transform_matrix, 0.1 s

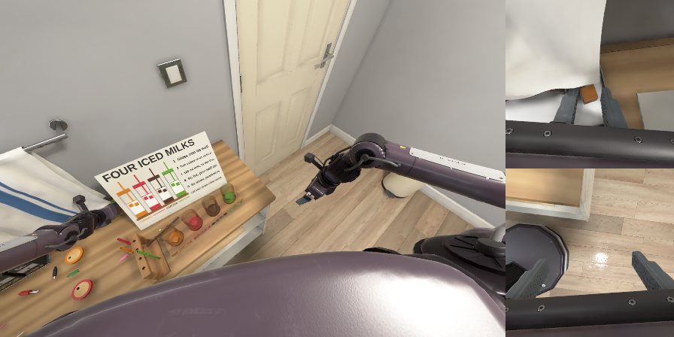R 388 -275 166, 20 16 -97, 64 -77 0, 110. L 523 552 26, 65 15 -74, 24 -97 1, 29. Base. Camera 126 -12 747, 57 -10 -82, -18 -98 0
right matrix: 0.741 0.642 0.196 0.388 0.622 -0.766 0.162 -0.275 0.255 0.002 -0.967 0.166; gripper: 0.110
left matrix: 0.720 0.240 0.651 0.523 0.185 -0.971 0.152 0.552 0.669 0.011 -0.743 0.026; gripper: 0.029
base: 0.000 0.000 0.000

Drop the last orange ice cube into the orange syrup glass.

right matrix: 0.741 0.643 0.197 0.388 0.622 -0.766 0.163 -0.275 0.256 0.002 -0.967 0.166
left matrix: 0.720 0.240 0.651 0.523 0.185 -0.971 0.154 0.553 0.669 0.009 -0.744 0.026; gripper: 0.026
